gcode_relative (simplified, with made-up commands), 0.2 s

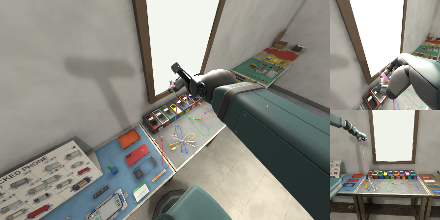R 237 506 540, -28 65 -71, 91 41 2, 6, tips 19 30 106, 19 56 107, 6 45 62. Base. Head 52 50. Camera -13 234 825, 40 51 -77, 79 -62 0

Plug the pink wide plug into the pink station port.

G91 G1 X1.6 Y4.3 Z-3.7 A-0.2 B0.1 C-0.1 S0.0
